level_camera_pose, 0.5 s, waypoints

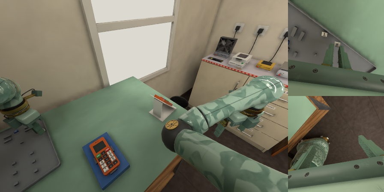R 354 414 280, 0 100 0, 97 0 23, 110. L -433 415 280, 0 100 0, 94 0 -35, 13. Base. Camera 462, 0 63 77, 100 0 0
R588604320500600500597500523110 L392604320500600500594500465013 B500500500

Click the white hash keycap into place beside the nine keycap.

R589604320 L434599305500600500598500518000
